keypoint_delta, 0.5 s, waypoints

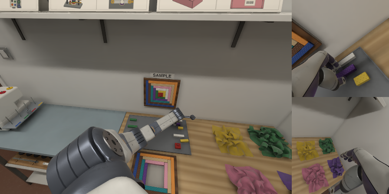R 448 217 224, 0 100 0, 86 0 52, 96, tips 15 -12 123, 21 106 124, 4 106 125, -13 107 122, -28 104 102. L 216 716 657, 1 100 5, -14 5 -99, 4, tips 15 -34 124, 16 -62 125, 7 -44 71, -9 -40 63, -21 -39 57. Base. Camera 739, 0 58 81, 100 0 0

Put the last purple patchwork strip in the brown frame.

R500500500 L490470471501500502499500494t501489497i502512496m500500495r499500495l500500496 B500500500
